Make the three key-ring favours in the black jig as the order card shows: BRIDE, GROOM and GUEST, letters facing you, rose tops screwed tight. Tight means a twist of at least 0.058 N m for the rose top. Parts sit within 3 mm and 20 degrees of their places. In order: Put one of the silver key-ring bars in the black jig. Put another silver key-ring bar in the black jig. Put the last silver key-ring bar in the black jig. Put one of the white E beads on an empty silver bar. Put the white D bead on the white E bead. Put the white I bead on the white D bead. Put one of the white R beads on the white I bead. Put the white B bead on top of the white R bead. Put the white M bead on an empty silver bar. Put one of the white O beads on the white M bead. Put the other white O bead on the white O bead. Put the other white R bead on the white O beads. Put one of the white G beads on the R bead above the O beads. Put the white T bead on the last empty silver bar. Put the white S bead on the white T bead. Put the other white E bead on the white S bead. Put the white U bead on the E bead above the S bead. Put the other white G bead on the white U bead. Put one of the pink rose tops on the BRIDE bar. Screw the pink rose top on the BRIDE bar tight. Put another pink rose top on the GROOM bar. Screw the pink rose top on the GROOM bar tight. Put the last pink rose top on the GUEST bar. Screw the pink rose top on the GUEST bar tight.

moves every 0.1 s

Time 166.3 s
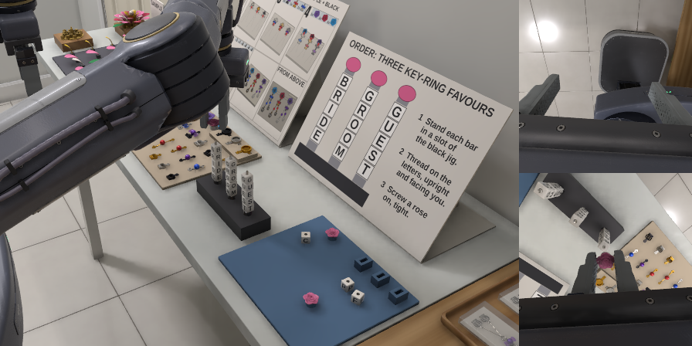C534 R481621460500600500401500517021e477561381 L414601449500600500542500409110e343508447

hold
R499499499500500500500
hold
hold
R500500498
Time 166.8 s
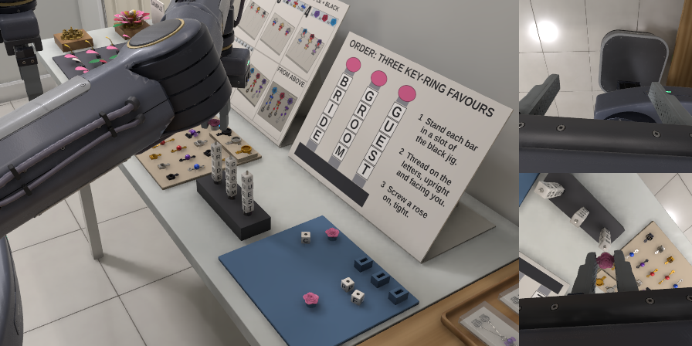C534 R481621460500600500401500517021e478562381 L414601449500600500542500409110e343508447

R500502498
R500504498
R499505498
R499505498
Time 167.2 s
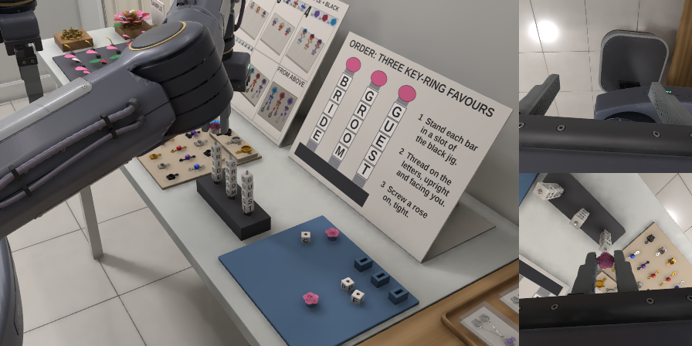C534 R481623459500600500401500517021e478563381 L414601449500600500542500409110e343508447

R500505499
R500505499
R499505499
R499505499
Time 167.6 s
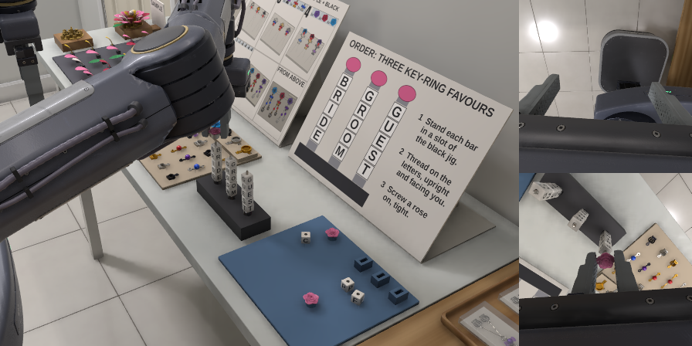C534 R481625459500600500401500517021e479564381 L414601449500600500542500409110e343508447

R500505499
R500504498
R500504498
R499504499e501505502
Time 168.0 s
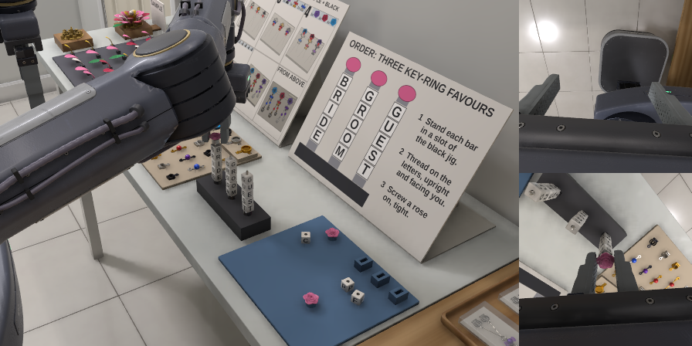C534 R481628459500600500401500517021e479565381 L414601449500600500542500409110e343508447

Re501505501
R500499499
hold
R499499499
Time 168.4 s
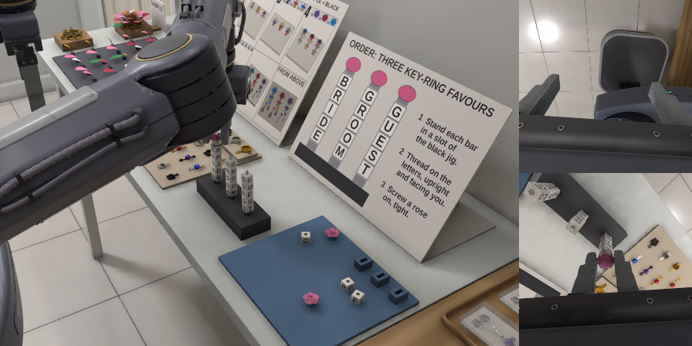C534 R481628459500600500401500517021e479566381 L414601449500600500542500409110e343508447

hold
hold
hold
R499499499500502500500
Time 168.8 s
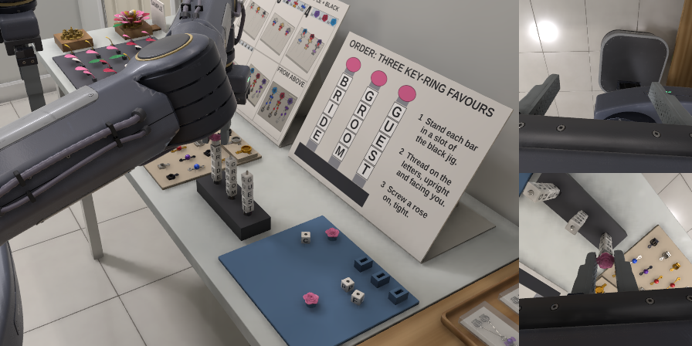C534 R481628459500600500401500517021e479566381 L414601449500600500542500409110e343508447

R499500499500514500500
R499500499500529500500
R499500499500544501500
R500500499500553501500
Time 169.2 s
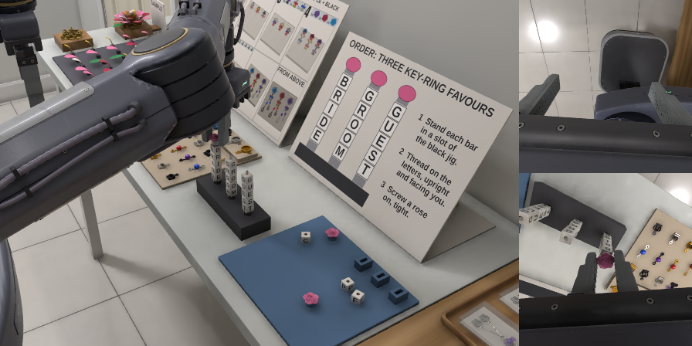C534 R481628459500600500411500545021e479564381 L414601449500600500542500409110e343508447

R499500499500557500500e498496501
R499500499500557500500
R499500499500557500500
R500500499500558500500e498496501
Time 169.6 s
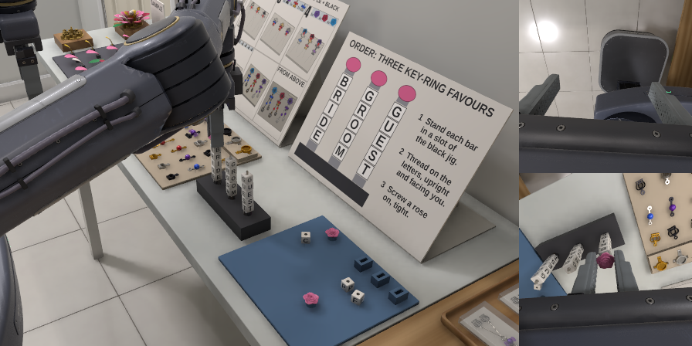C534 R481628459500600500486500599021e477561381 L414601449500600500542500409110e343508447

R500500499500557500500
R500500499500558500500
R500500499500557500500
R500500499500559500500e497495501
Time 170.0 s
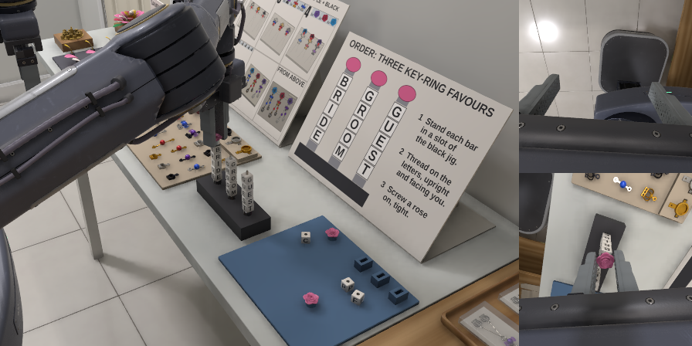C534 R481628459500600500557500582021e476559382 L414601449500600500542500409110e343508447

R500500499500557500500
R500500499500558500500
R500500499500558500500e496495501
R499501499500557499500
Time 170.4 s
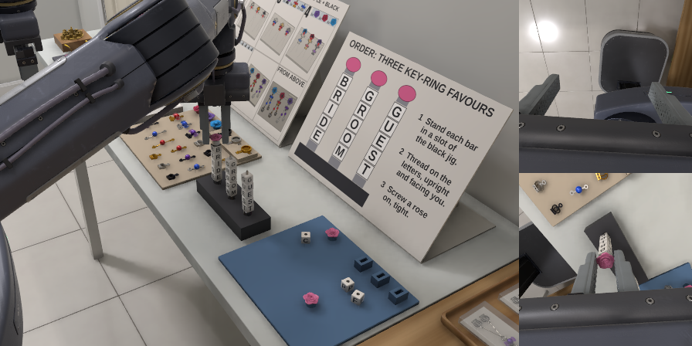C534 R481628459499600500600501509021e474556382 L414601449500600500542500409110e343508447

R500500499500557499500
R500500499500558500500e496494502
R500501498500557500500
R500501498500557500500
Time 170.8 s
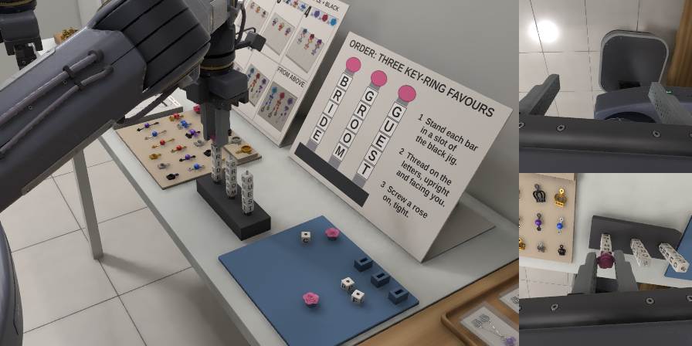C534 R481628459499600500572500430021e472553383 L414601449500600500542500409110e343508447

R499501498500557500500
R499500499500558500500e495495503
R499501499499558500500
R500501498500558500500
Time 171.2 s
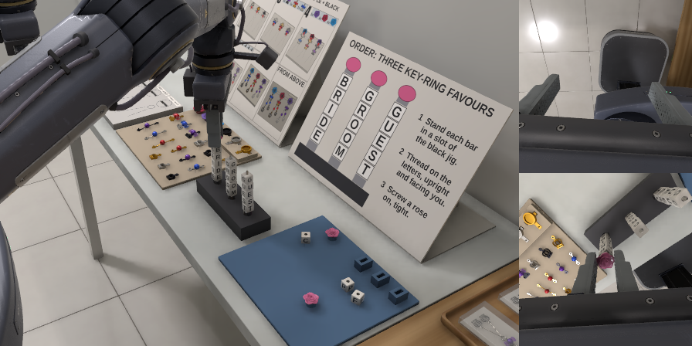C534 R481628459500600500483500401021e469550384 L414601449500600500542500409110e343508447

R499501498500557500500
R499501498500558500500e494495503
R499501499500558500500
R499501499500554500500
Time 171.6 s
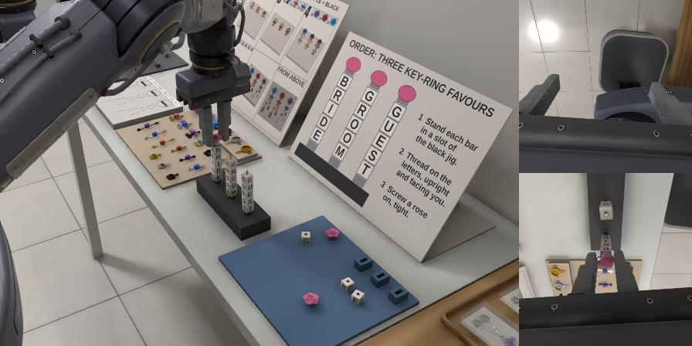C534 R481628459500600500414500450021e466547386 L414601449500600500542500409110e343508447

R499501499500535500500
R499500499500519500500
R499500499500509500500
R499500499500506500500
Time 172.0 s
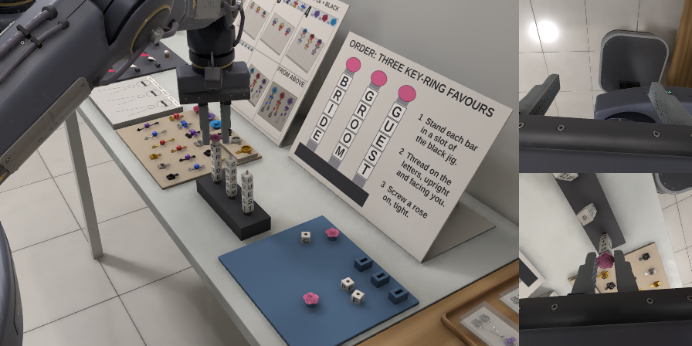C534 R481628459500600500401500484021e464545387 L414601449500600500542500409110e343508447

R499500498501506500500
R499500498501506500500
R500500499500506501500
R500500499500506501500
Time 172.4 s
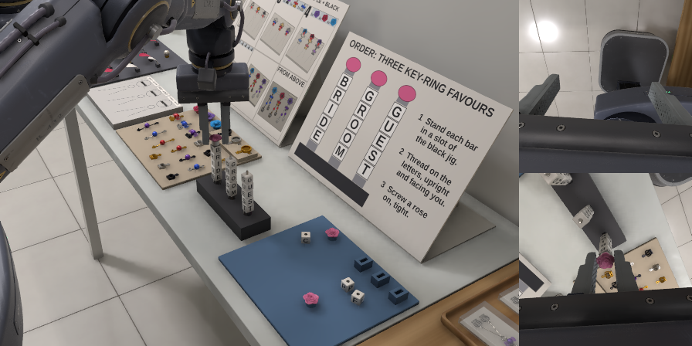C534 R481628459500600500400500492021e464545387 L414601449500600500542500409110e343508447

R499500499500506500500
R499500499500506500500
R499500499500506500500
R499500499500506500500
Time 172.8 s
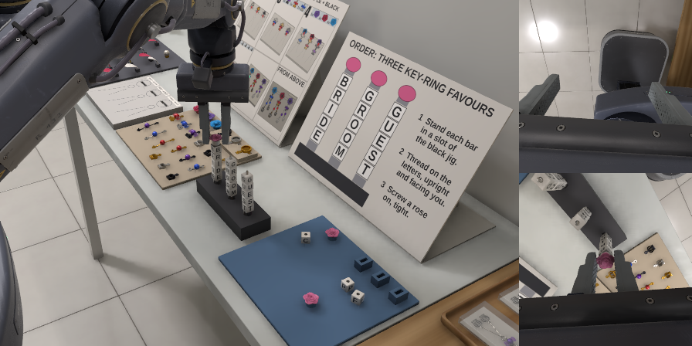C534 R481628459499600500400499502021e463545387 L414601449500600500542500409110e343508447

R499501498500507500500
R499501498500507500500
R499501498500506500500e495497503
R499501499500506500500e489495506
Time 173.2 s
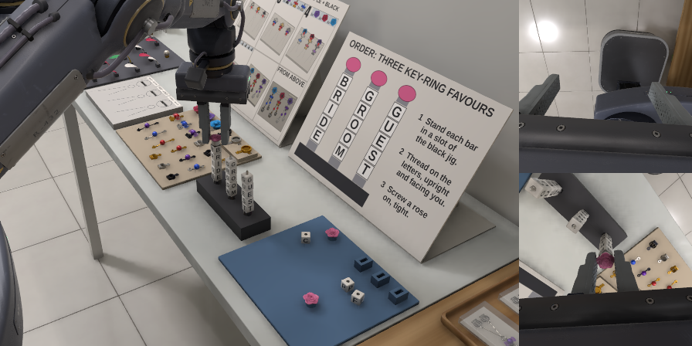C534 R481628459500600500401500513021e462544388 L414601449500600500542500409110e343508447

R499501499500506500500e485494508
R499501499500506500500e484495508
R499501499500507500500e484495508
R499501498500507500500e484496509
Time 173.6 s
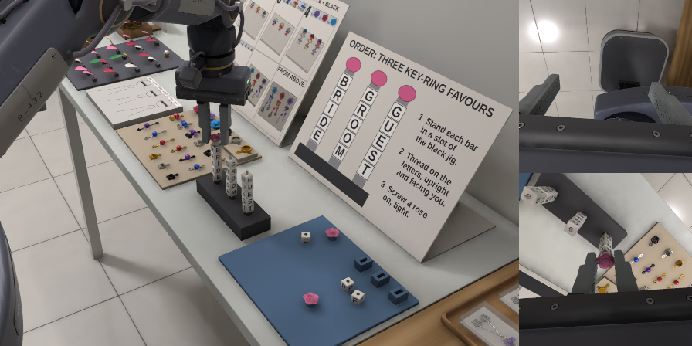C534 R481628459500600500403500524021e455541391 L414601449500600500542500409110e343508447

R499501498500506500500e484497509
R499501499500506500500e484498509
R499501499500507500500e484499509
R499501499500507500500e485500509
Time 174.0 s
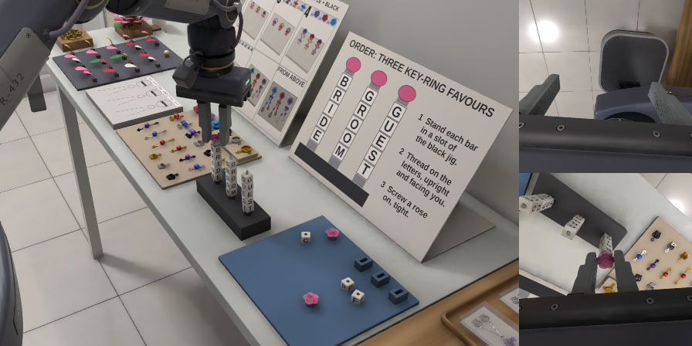C534 R481628459500600500406500534021e448540394 L414601449500600500542500409110e343508447

R499501498500506500500e485501509
R499501499500506500514e485502509
R499500499500504500509
hold
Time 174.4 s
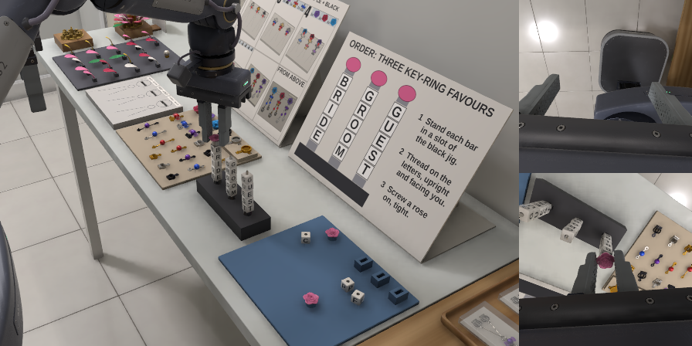C534 R481628459500600500409500542021e443540397 L414601449500600500542500409110e343508447

R499500499500500500500
hold
hold
hold
hold
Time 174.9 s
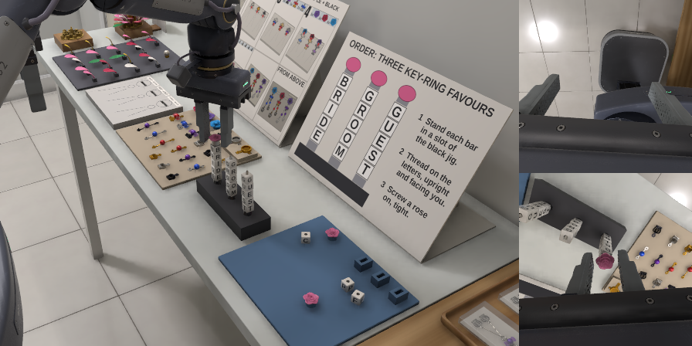C534 R481628459500600500409500542030e443540397 L414601449500600500542500409110e343508447

R500499498500486500500
R500499498500469500500
R500499499501456500500
R500499499501448500500
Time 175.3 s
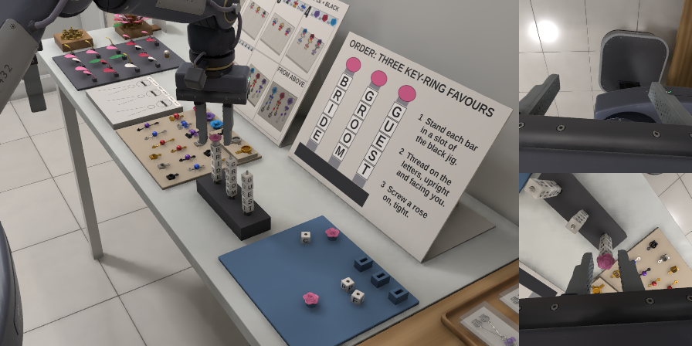C534 R481628459500600500400500503030e445540396 L414601449500600500542500409110e343508447

R500499498500444500500
R499499499500442500500
R499499499501444500500
R500499498501444500500
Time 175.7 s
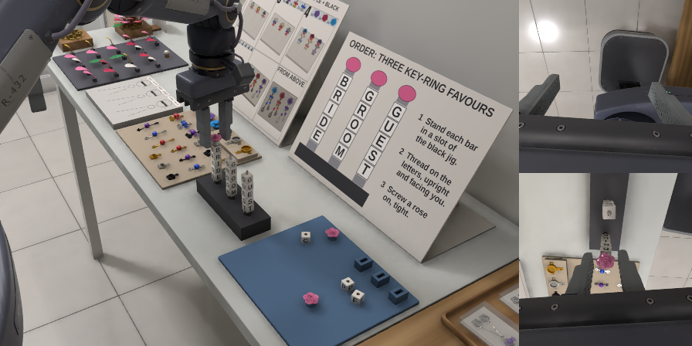C534 R481628459499600500431500428030e450540393 L414601449500600500542500409110e343508447

R500499498500443500500
R500499499500442499500
R499499499500444500500
R499499499500444500500
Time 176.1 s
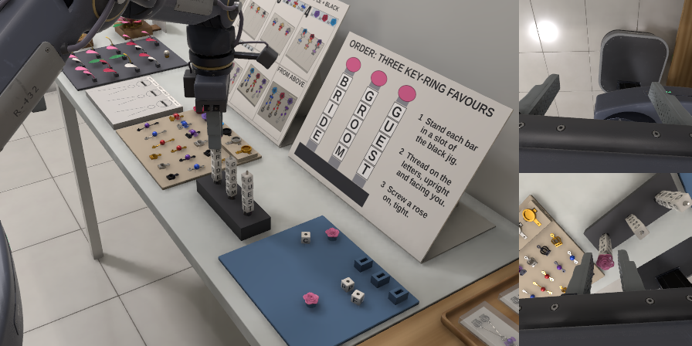C534 R481628459500600500499500400030e455541391 L414601449500600500542500409110e343508447

R500500499500443500500
R500500498500443500500
R499499499500444500500
R499499499500443500500
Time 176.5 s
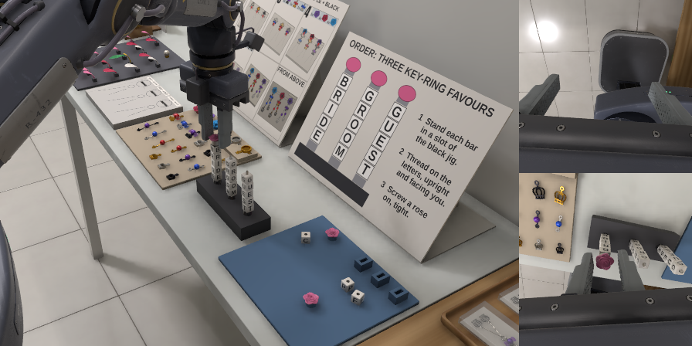C534 R481628459500600500581500441030e459543389 L414601449500600500542500409110e343508447

R500499499500443500500
R500499498501444500500
R499499498501443500500
R499499499500442500500
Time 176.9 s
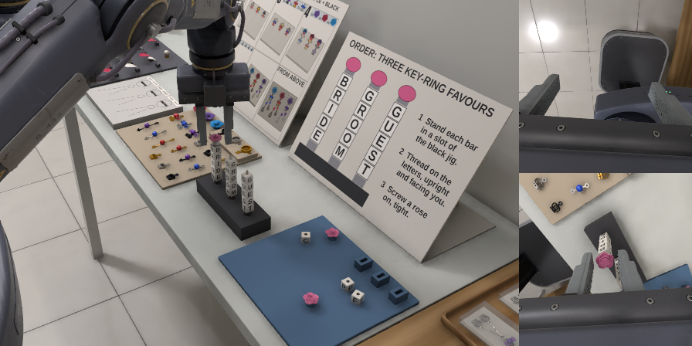C534 R481628459500600500598500522030e464545386 L414601449500600500542500409110e343508447

R500499499500442500500
R500499499500444500500
R499500499500443500500
R499500499501443500500e510509495
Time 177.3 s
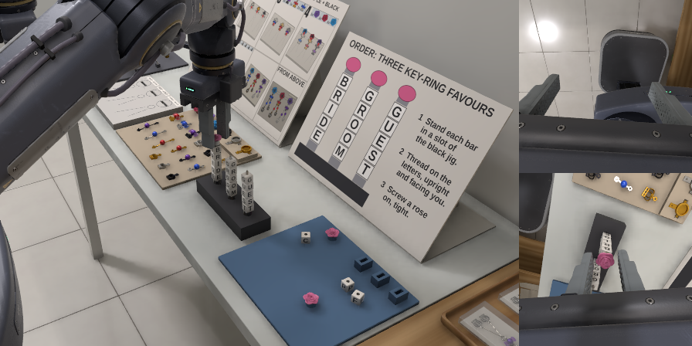C534 R481628459500600500547501588030e467548385 L414601449500600500542500409110e343508447

R500499499501443500500
R500499498500443499500
R499499499500443499500
R499499499500442500500
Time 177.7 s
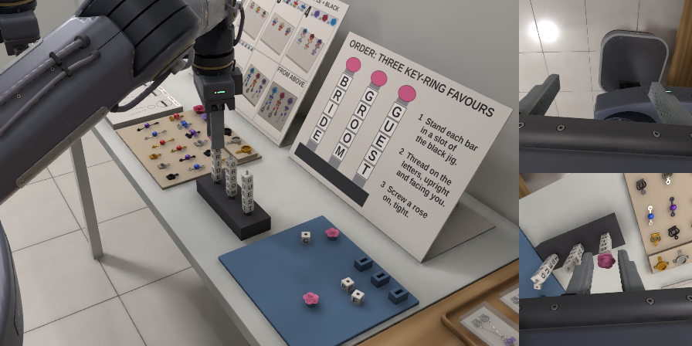C534 R481628459500600500475500597030e470551384 L414601449500600500542500409110e343509447

R500499499501443500500
R500499499501446500500
R500499498500454500500
R499499499500465500470e505508499
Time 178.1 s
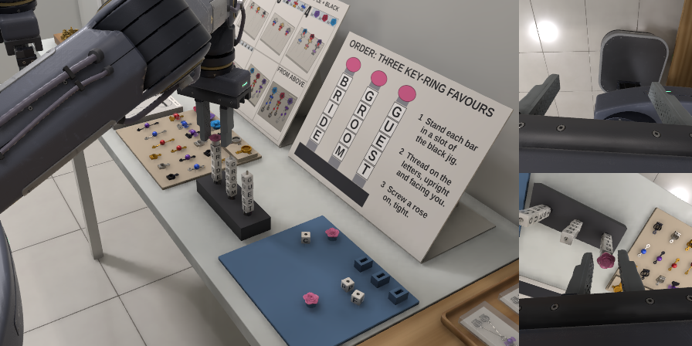C534 R481628459500600500408500540030e473554383 L414601449500600500542500409110e343509447

R499499499500482500500
R500500498500493500500
hold
hold
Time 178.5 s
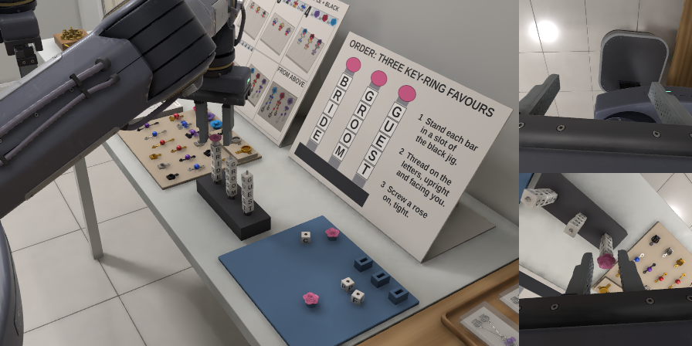C534 R481628459500600500403500524030e474555382 L414601449500600500542500409110e343509447

hold
hold
R499499499
hold
hold
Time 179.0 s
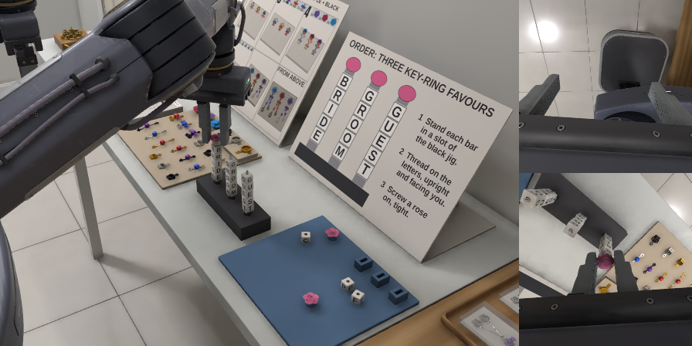C534 R481628459500600500403500524020e474555382 L414601449500600500542500409110e343509447

hold
hold
R500499499500515500500
R500499499500531500500
R499499499500544500500
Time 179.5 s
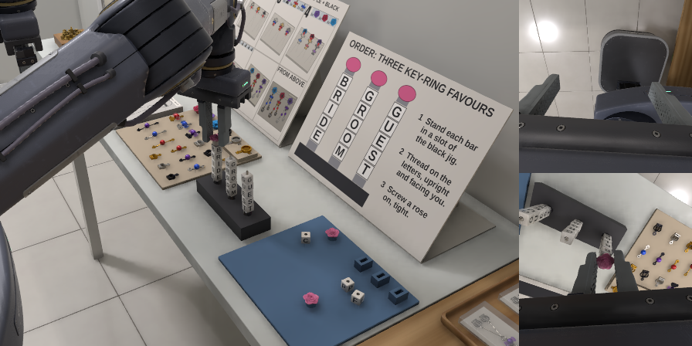C534 R481628459500600500411500545020e473554383 L414601449500600500542500409110e343509447

R499499499500553500500
R499499499500556500500
R500499499500558500500
R500499499500558500500
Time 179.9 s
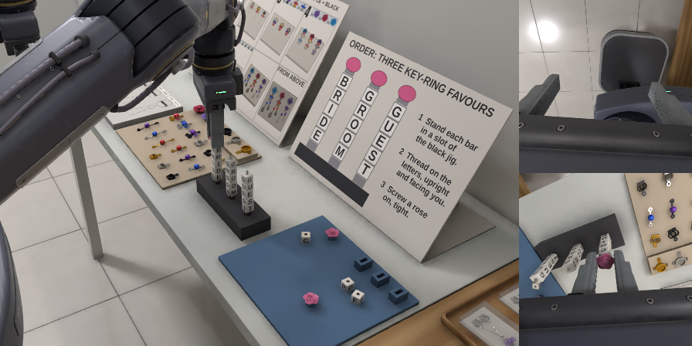C534 R481628459499600500484500599020e470551384 L414601449500600500542500409110e343509447

R500499500500557500500e495495502
R500499499500557499500
R499499499500557499500
R499499499501556499500
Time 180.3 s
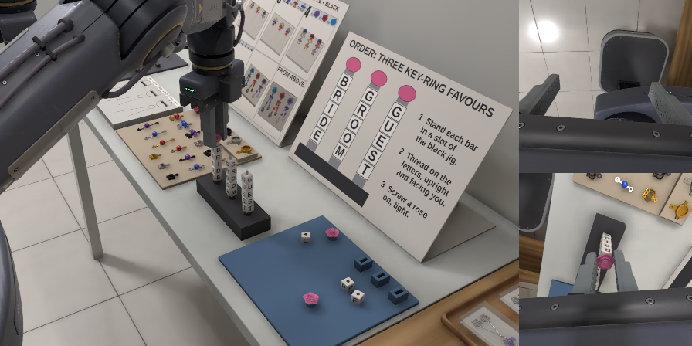C534 R481628459500600500555500583020e467548385 L414601449500600500542500409110e343508447

R500499499501557500500
R500499499500557500500
R500499500500558500500
R500499499500557500500
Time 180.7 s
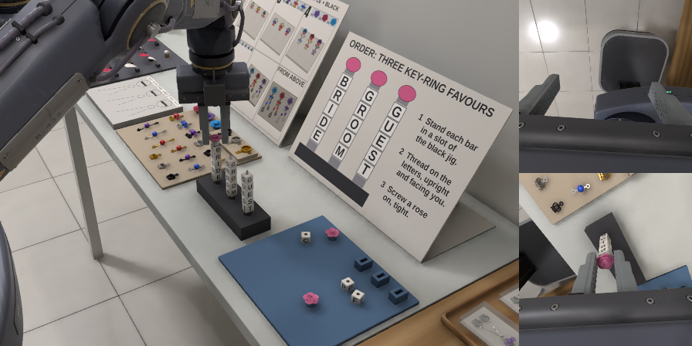C534 R481628459500600500600500502020e463545387 L414601449500600500542500409110e343508447

R500499499500558500500e493496503
R500499498500558500500
R500499498500557500500
R499499499500558500500
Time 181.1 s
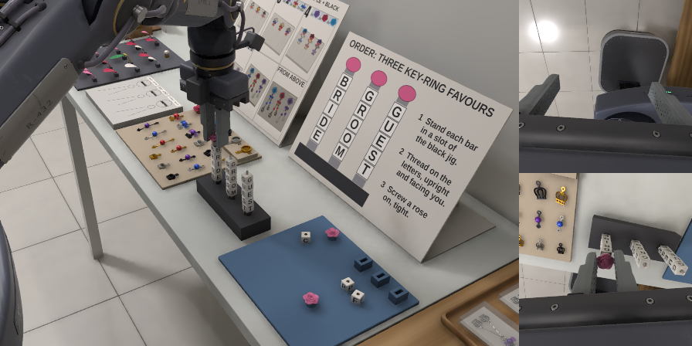C534 R481628459499600500567501425020e459543389 L414601449500600500542500409110e343508447

R499499499499558500500
R499499499499558500500
R499499499500557500500
R499499498500558500500
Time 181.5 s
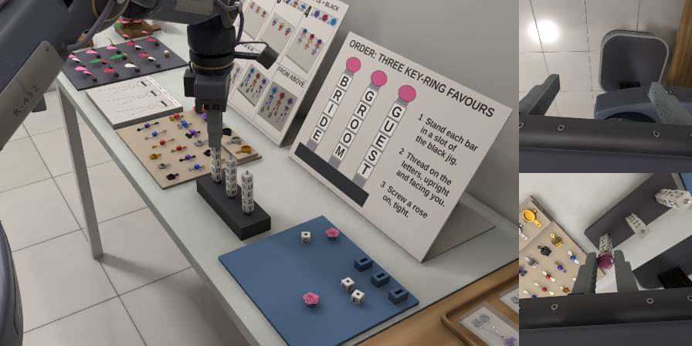C534 R481628459500600500486500401020e454541392 L414601449500600500542500409110e343508447

R499499498500558500500
R500499498500558500500
R500499499500557500500
R499499499500557500500
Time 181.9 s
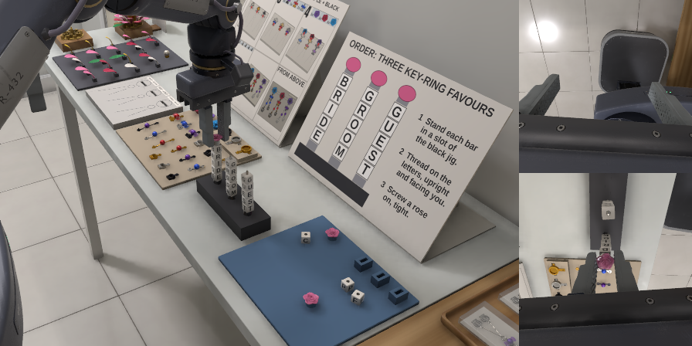C534 R481628459500600500415500447020e449540394 L414601449500600500542500409110e343508447

R499499499500555500500
R499499499500541500500
R499499499500526500500
R499499499500520500500
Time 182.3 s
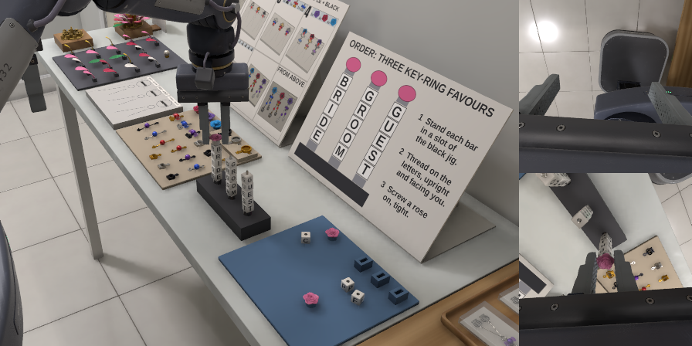C534 R481628459500600500400500496020e444540396 L414601449500600500542500409110e343508447

R499499498500519501500
R499499498500519501500
R499499499500518500500
R499499499500514500500e501501500
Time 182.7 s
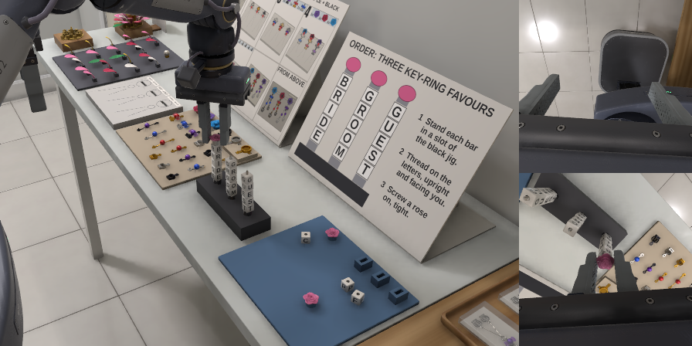C534 R481628459500600500404500526020e443540397 L414601449500600500542500409110e343508447

R499499499500510500500
R500499499501508501500
R499499499501508501500
R499499499500508500500
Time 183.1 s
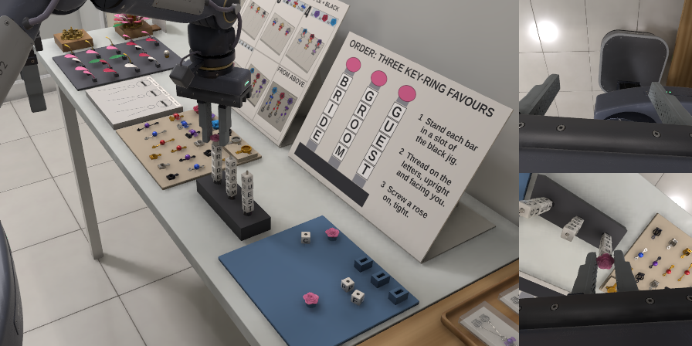C534 R481628459500600500407500537020e443540397 L414601449500600500542500409110e343508447

R499499499500507500500e493502504
R499500499500507500500e489503507
R499500499500507500514e486504508
R499499499500505500510
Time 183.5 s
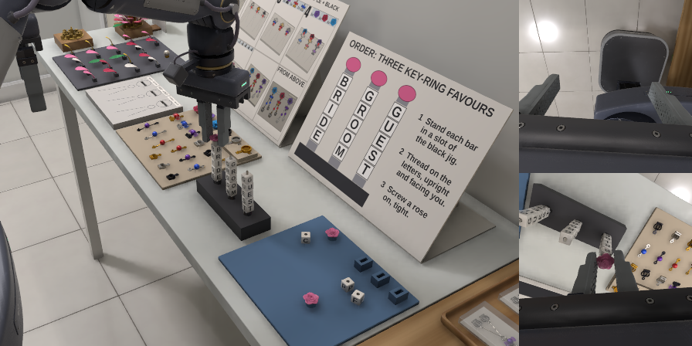C534 R481628459500600500412500548020e438541400 L414601449500600500542500409110e343508447

hold
R500499499
hold
hold
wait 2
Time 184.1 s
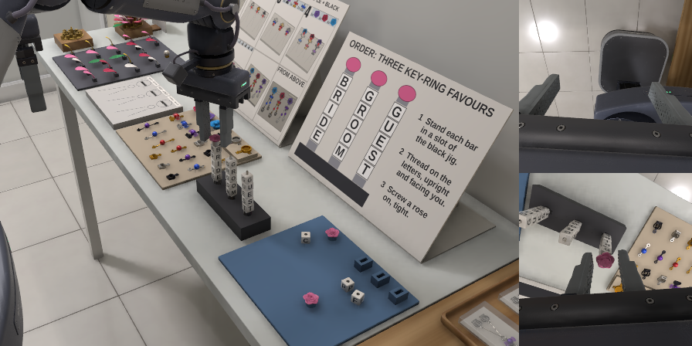C534 R481628459500600500413500549030e438541400 L414601449500600500542500409110e343508447

hold
hold
R500499498
hold
R500499498
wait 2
R499499499501486500500
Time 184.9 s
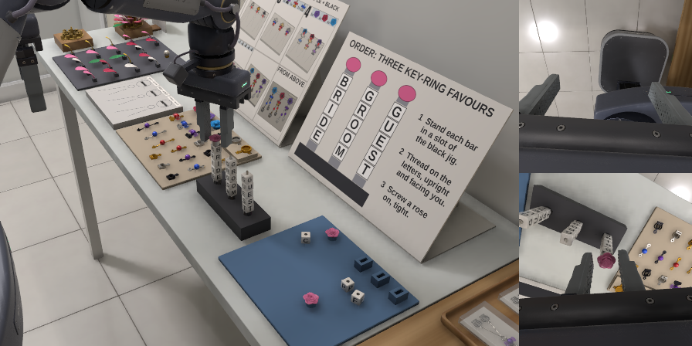C534 R481628459500600500413500549030e438541400 L414601449500600500542500409110e343508447

R499499499501470500500
R500499498500456500500
R500499498500447500500
R500499499500445500500
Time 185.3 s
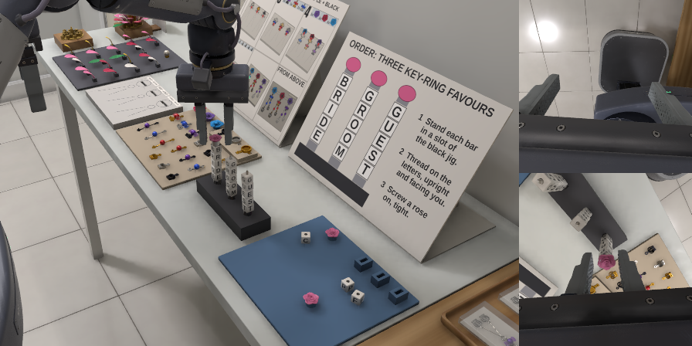C534 R481628459500600500400500491030e442540398 L414601449500600500542500409110e343508447

R499499499500442500500
R499499499500442500500
R499499499500444500500
R499499499500444500500
